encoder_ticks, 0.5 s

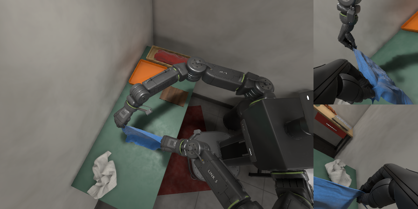R joints 92 28 -87 60 99 -45 -11, 689 -106 1040, 19 15 -97, 75 62 25, 0, tips 13 32 106, 19 41 105, 7 40 107, -10 38 102, -23 40 92. L joints 133 18 -128 112 78 -38 78, 481 -10 1039, 8 -3 -100, -90 42 -8, 0, tips 15 -33 106, 17 -44 106, 7 -42 107, -11 -38 102, -23 -40 92. Torso joints 676. Base. Camera 533 107 1783, -2 -39 -92, -100 6 -1
3098,2369,1055,2728,3171,1539,1922,0,13,32,106,19,41,105,7,40,107,-10,38,102,-23,40,92,3566,2252,589,3322,2934,1614,2930,0,15,-33,106,17,-44,106,7,-42,107,-11,-38,102,-23,-40,92,676,0,0,2048

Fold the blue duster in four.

3048,2474,1040,2822,3172,1560,1901,0,15,57,95,16,28,99,4,33,102,-10,38,102,-23,40,92,3464,2167,633,3316,2812,1570,3054,0,15,-59,94,16,-30,100,4,-33,101,-11,-38,102,-23,-40,92,676,0,0,2048
